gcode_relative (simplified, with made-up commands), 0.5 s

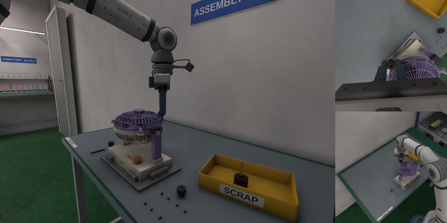R 556 -282 170, -1 0 -100, -85 -52 0, 20. Base. Camera 98 -593 275, 83 53 -19, 54 -84 1

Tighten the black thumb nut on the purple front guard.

G91 G1 X2.3 Y4.0 Z-0.4 A0.2 B-0.3 C58.4 S34.5
